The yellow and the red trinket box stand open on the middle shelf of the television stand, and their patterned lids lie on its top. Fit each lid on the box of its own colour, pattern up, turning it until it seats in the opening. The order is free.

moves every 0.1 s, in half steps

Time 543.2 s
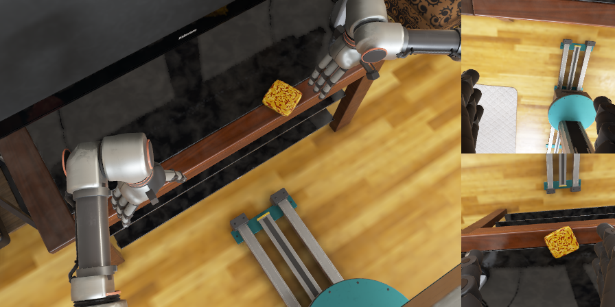C568 R568751406500600500416500446126t500425645i523574647m500574647r477574647e651704387 L456738322500600500584500554126t500576645i523426647m500426647r477426647e458693240

hold
B504500506
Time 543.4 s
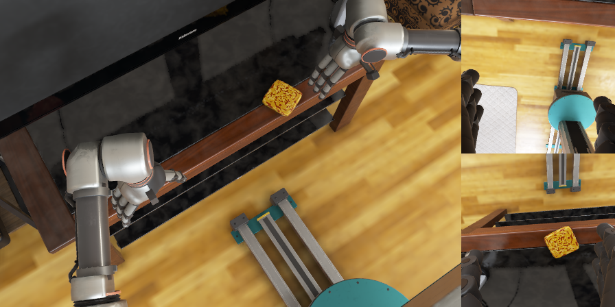C568 R567751406500600500416500446126t500425645i523574647m500574647r477574647e651704387 L456738322500600500584500554126t500576645i523426647m500426647r477426647e458693240

B514500521
B527500539
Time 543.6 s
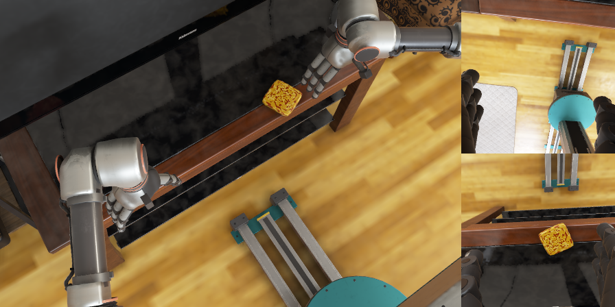C568 R560751407499600500418500442126t500425645i523574647m500574647r477574647e646704390 L452737319499600500582501557126t500576645i523426647m500426647r477426647e457693238

B537499552
B540497557
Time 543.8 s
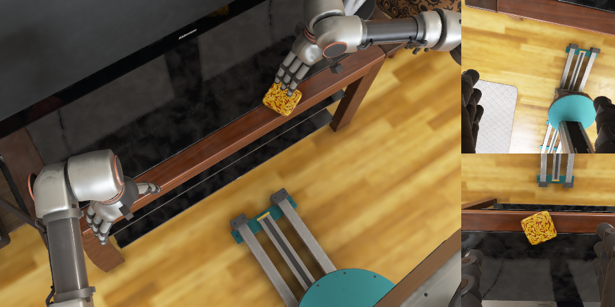C568 R546751409500600500422500438126t500425645i523574647m500574647r477574647e631704399 L444738314500600500578500562126t500576645i523426647m500426647r477426647e454693233

B537496554
B528496542
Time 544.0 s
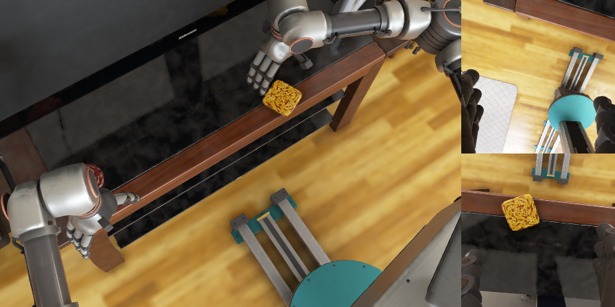C568 R524752412500600500429500430126t500425645i523574647m500574647r477574647e613704408 L432739307500600500572500570126t500576645i523426647m500426647r477426647e451694227

B516497524
hold
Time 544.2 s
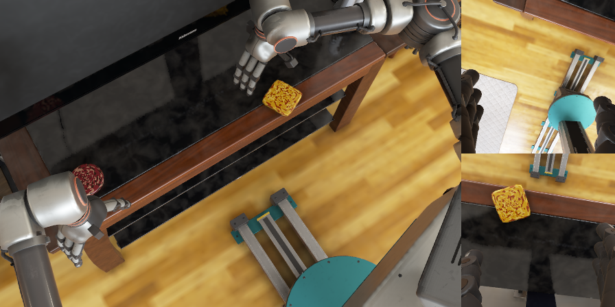C568 R519751412500600500431500428126t500425645i523574647m500574647r477574647e605704412 L429739304500600500569500572126t500576645i523426647m500426647r477426647e451694225

hold
hold
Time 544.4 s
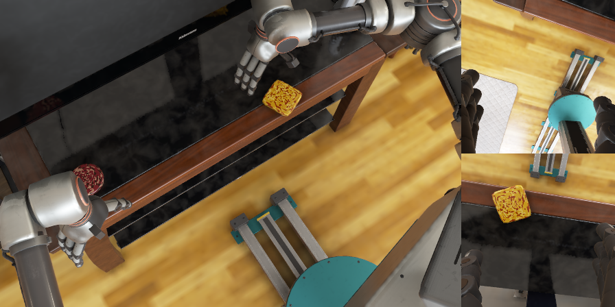C568 R520751411500600500430500428126t500425645i523574647m500574647r477574647e605704412 L430738304500600500570500572126t500576645i523426647m500426647r477426647e451694225

hold
hold
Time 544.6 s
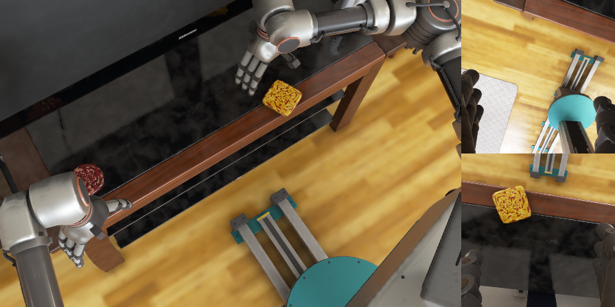C568 R520751411500600500430500428126t500425645i523574647m500574647r477574647e605704411 L430738304500600500570500572126t500576645i523426647m500426647r477426647e451693225

hold
hold
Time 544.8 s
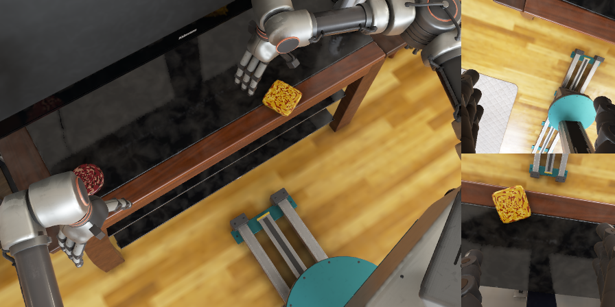C568 R520751411500600500430500428126t500425645i523574647m500574647r477574647e605704411 L430738304500600500570500572126t500576645i523426647m500426647r477426647e451694225

hold
hold
hold
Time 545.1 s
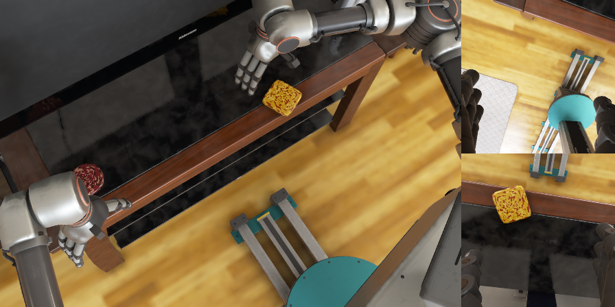C568 R520751411500600500430500428126t500425645i523574647m500574647r477574647e605704411 L430738304500600500570500572126t500576645i523426647m500426647r477426647e451693225

R511518502495510507500 L498504502502502502500
R521536502490520512500 L495510505505504505500
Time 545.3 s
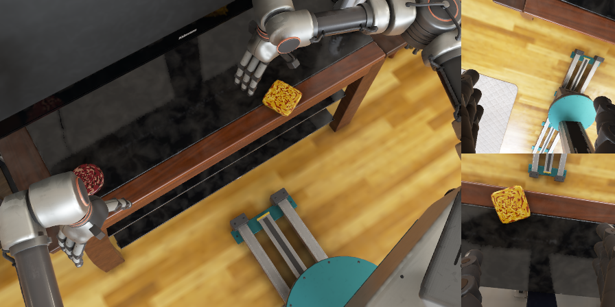C568 R520753411498600499428498430126t500425645i523574647m500574647r477574647e607705412 L430739304500600501570500571126t500576645i523426647m500426647r477426647e451694225

R527546503487524517500 L492518512506508509500
R527546503485528519500 L486526515506512511500
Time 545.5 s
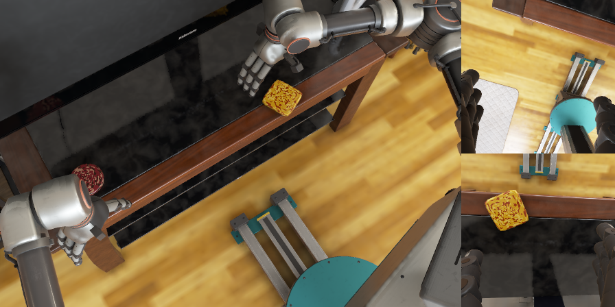C568 R523757412492600495423490437126t500425645i523574647m500574647r477574647e613709414 L429741305496600503572501569126t500576645i523426647m500426647r477426647e451695224

R523542502485530519500 L483532517506514513500
R521538502487530520500 L483534517506512513500
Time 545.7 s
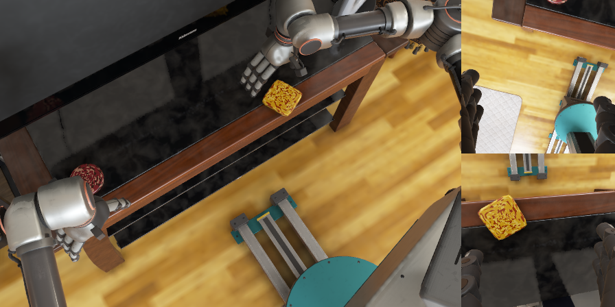C568 R526762412484598490417481447126t500425645i523574647m500574647r477574647e621713416 L427744307492600505576503565126t500576645i523426647m500426647r477426647e450696224

R519534503487530520500 L485534517508512513500
R517530503485530521500 L485532519510512512500
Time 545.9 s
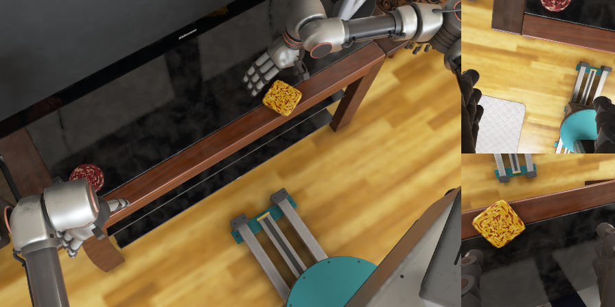C568 R527766412475596488413473458126t500425645i523574647m500574647r477574647e628716416 L425748309488599508578505562126t500576645i523426647m500426647r477426647e450697223

R514526502485530521500 L483532519510512512500
R514524502487530519500 L483532517512512512500
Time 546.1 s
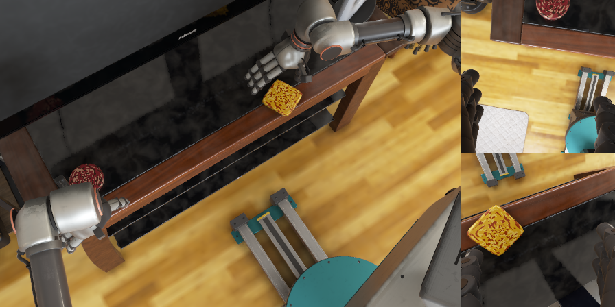C568 R529769412466593486412464470126t500425645i523574647m500574647r477574647e634719416 L423751312484598513581506559126t500576645i523426647m500426647r477426647e450699223

R513522502487530519500e556514496 L485530517512512512500
R510518500485530521500 L487530517514510512500
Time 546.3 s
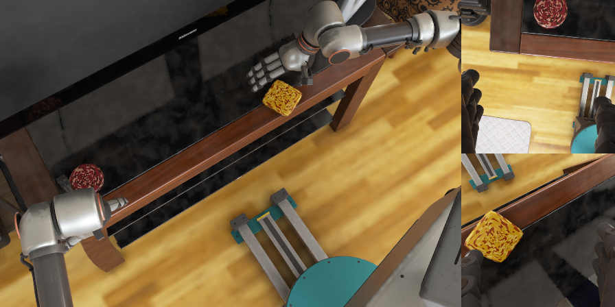C568 R530771412459590486412457482126t500425645i523574647m500574647r477574647e640721416 L422755314480596518583507555126t500576645i523426647m500426647r477426647e449701222

R510516500485528521500 L485528517514510512500
R511516502485528519500 L485528517514510512500
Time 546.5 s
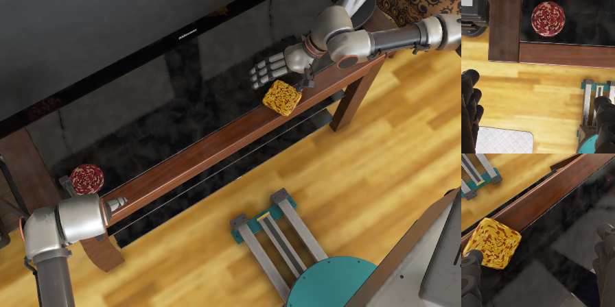C568 R531773412450586487414449494126t500425645i523574647m500574647r477574647e646723415 L420758316477594524585508552126t500576645i523426647m500426647r477426647e449704220

R508516501483530519500 L485528517514508512500
R506514501483530521500 L487528517516508509500e500512486
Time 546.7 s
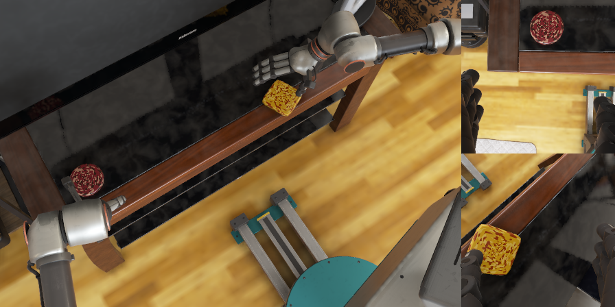C568 R532774413443581487418443507126t500425645i523574647m500574647r477574647e651725414 L418761318473592529586509550126t500576645i523426647m500426647r477426647e449706219

R506512501483528521500 L487528517516508509500
R508510501483528519500 L487526517516508511500
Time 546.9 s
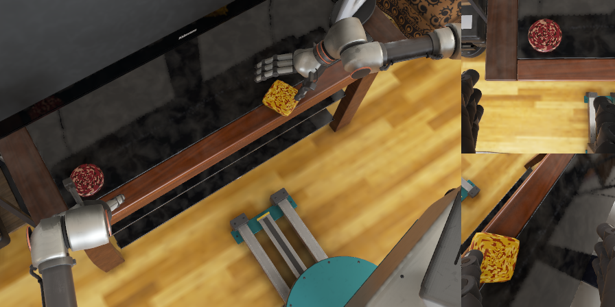C568 R532775413436576489424438520126t500425645i523574647m500574647r477574647e655727413 L417764320471589536587509548126t500576645i523426647m500426647r477426647e449707217

R508510501483528519500 L487528517516508511500
R506510501483528519500 L487526517516508509500
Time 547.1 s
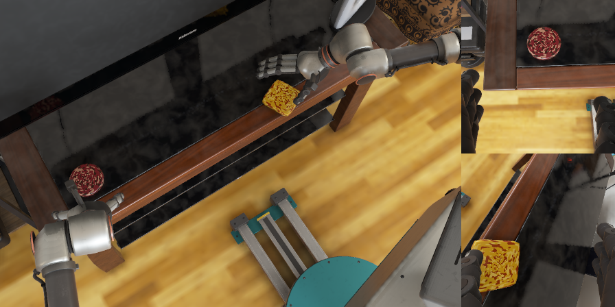C568 R533776413429570492431435532126t500425645i523574647m500574647r477574647e659729411 L415767322469585542588510545126t500576645i523426647m500426647r477426647e449709216

R506512499481528520500 L486526515516508509500
R506512501481528520500 L486526515516508511500
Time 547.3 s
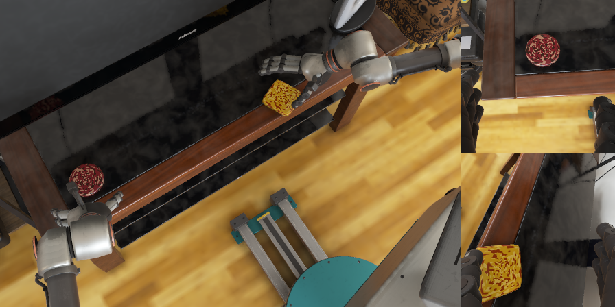C568 R533777413424565495440433543126t500425645i523574647m500574647r477574647e663731410 L413769324467582548590511543126t500576645i523426647m500426647r477426647e449711215

R506512501481528520500 L487526517516508511500
R508510501481528520500 L487526517516508509500
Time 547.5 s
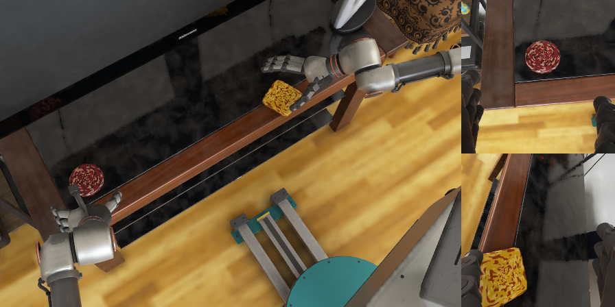C568 R534778413419559499450432554126t500425645i523574647m500574647r477574647e666734408 L412772325465577553590512541126t500576645i523426647m500426647r477426647e449714214

R508512499481528518500 L487524517516508509500
R508512499481528518500 L488524514516506509500
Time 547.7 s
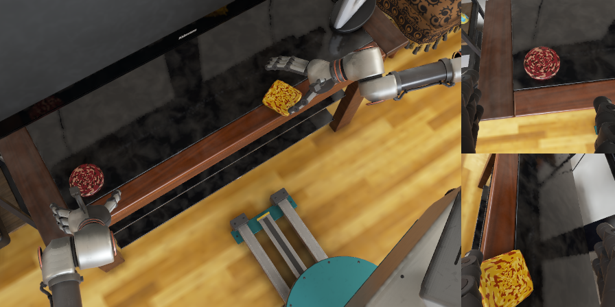C568 R535780413416554503460434564126t500425645i523574647m500574647r477574647e669738406 L411775327465573559591513539126t500576645i523426647m500426647r477426647e449716214

R508512501479528520500 L488524514518506509500
R508512501479528520500 L486524515518506509500
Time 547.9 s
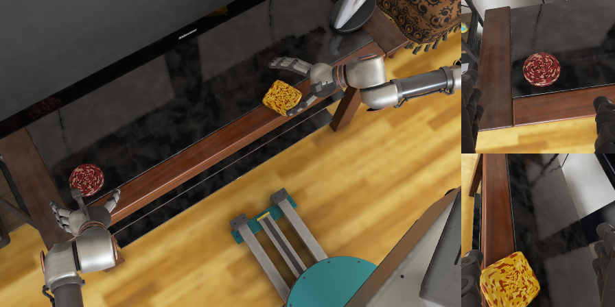C568 R536781413413548508472437572126t500425645i523574647m500574647r477574647e671743404 L409777329464568564592513538126t500576645i523426647m500426647r477426647e449719213

R508512501481528518500 L486524515518506511500
R509514503481528518500 L487526517516506511500
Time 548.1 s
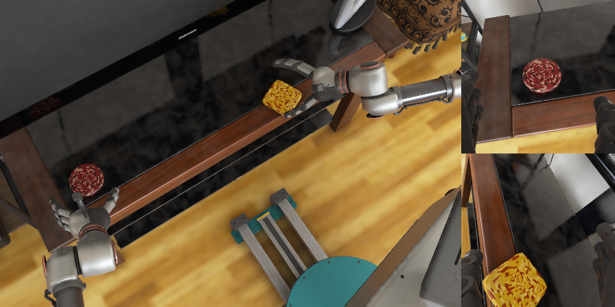C568 R537782413411544514484441579126t500425645i523574647m500574647r477574647e673749400 L408780331463562569592514536126t500576645i523426647m500426647r477426647e449721213

R509514503481528518500 L486526515516506509500
R510516500481528518500 L488524514518506509500
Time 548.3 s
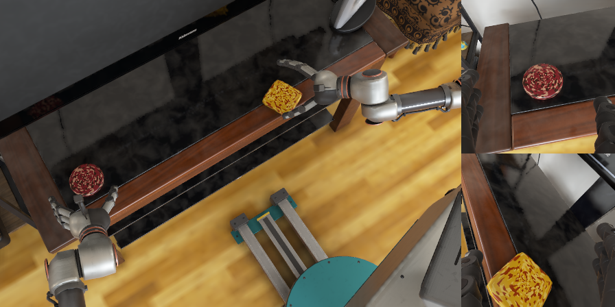C568 R538783414410539520496447584126t500425645i523574647m500574647r477574647e674757396 L406782333462556573592516535126t500576645i523426647m500426647r477426647e449724214

R512518500480530516500 L488524514518506509500
R513518502480530516500 L489524518518506509500e498510521
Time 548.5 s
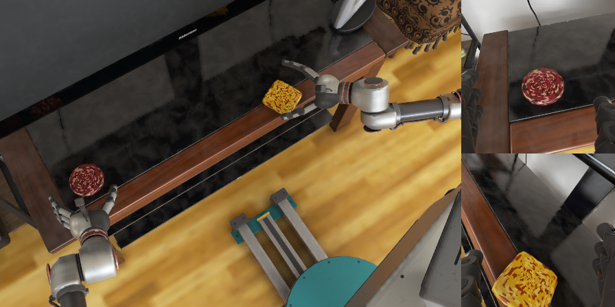C568 R539785414411536527508453588126t500425645i523574647m500574647r477574647e675765390 L405785335462550578593517534126t500576645i523426647m500426647r477426647e449727214

R513518502480528516500e500542465 L487524517518506509500e492474538
R514518502482528515500e498568440 L486520515516506509500e491464544
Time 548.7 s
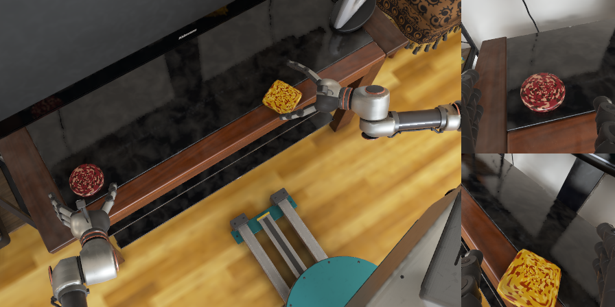C568 R541787414412533534520461590126t500425645i523574647m500574647r477574647e676770386 L404788337463544582593517533126t500576645i523426647m500426647r477426647e449724218

R514518500482528515500e492588418 L486518513516506507500
R516522499482530513500 L486522513516504507500
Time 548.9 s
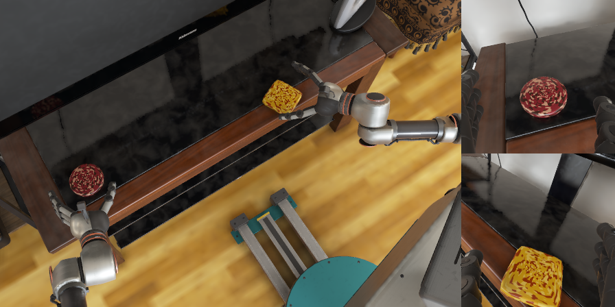C568 R542789414414531541532469590126t500425645i523574647m500574647r477574647e675779377 L403789338463538585593518532126t500576645i523426647m500426647r477426647e448722223

R514518500484528511500 L490518512514504508500
R514518500486524511500 L493516509511504504500
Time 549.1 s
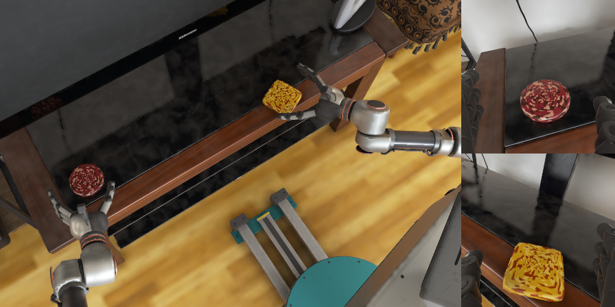C568 R544791414417530547540474588126t500425645i523574647m500574647r477574647e674786370 L402791339464533587593519532126t500576645i523426647m500426647r477426647e448725226

R510512500491516508500 L497508507507502503500
hold
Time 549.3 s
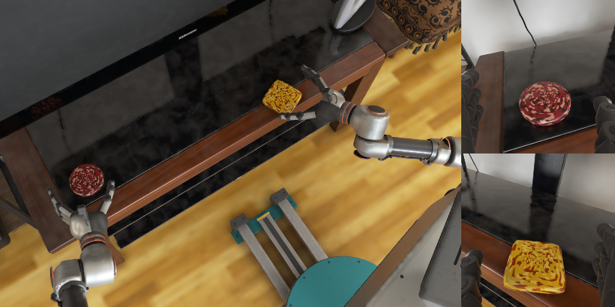C568 R545792415420529552548481585126t500425645i523574647m500574647r477574647e673790365 L401792340465529589593520531126t500576645i523426647m500426647r477426647e448726227

R500500500500502500500
R498500500
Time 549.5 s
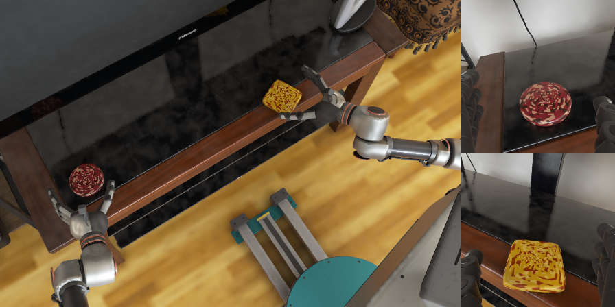C568 R546792415420529553549481585126t500425645i523574647m500574647r477574647e672790364 L401792340464529589593520531126t500576645i523426647m500426647r477426647e448726227

Rt500501500i500499500m500499500r500499500 Lt500498500i500502500m500502500r500502500
R485514509t500507500i500493500m500493500r500493500 L494512523t500493500i500507500m500507500r500507500
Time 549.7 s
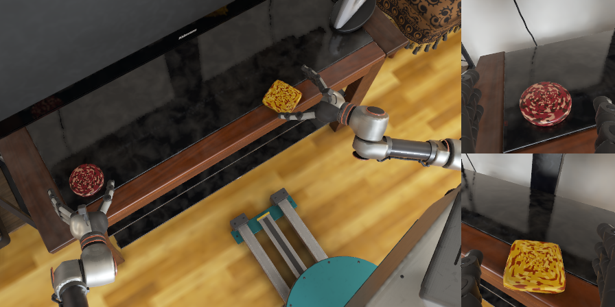C568 R545792415420529553549481585126t500425645i523573647m500573647r477573647e672790364 L401792340464529589593520531126t500575645i523427647m500427647r477427647e448726227

R471530521t500512500i500488500m500488500r500488500 L487530553t500488500i500512500m500512500r500512500
R466546526t500511500i500489500m500489500r500489500 L483548566t500489500i500511500m500511500r500511500
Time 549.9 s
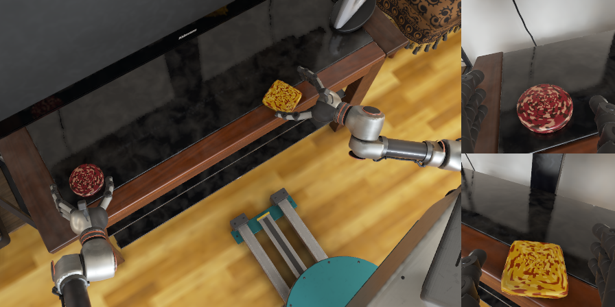C568 R542795417420529553549481585118t500431646i523566647m500566647r477566647e669792364 L400795346464529589593520531118t500569645i523434647m500434647r477434647e449728234

R472554523500498500500t500509499i500490499m500490499r500490499e468518491 L484558558t500491500i500511500m500511500r500511500
R482542511t500507499i500489499m500489499r500489499e480512491 L490546536t500493500i500511500m500511500r500511500
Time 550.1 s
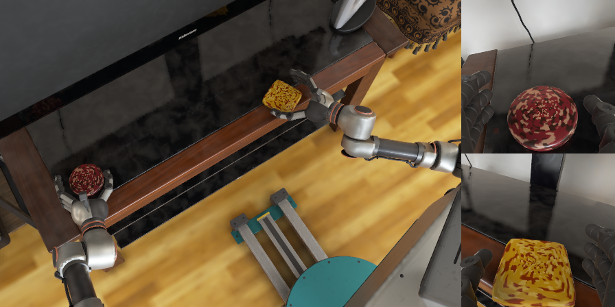C568 R539801420420529553549481585105t500437645i523560647m500560647r477560647e665794363 L398802352465529589593520531105t500563645i523440647m500440647r477440647e450732244

R494526503t500506500i500489500m500489500r500489500 L496528513t500494500i500511500m500511500r500511500
R500512500t500506500i500489500m500489500r500489500 L498514500t500494500i500511500m500511500r500511500
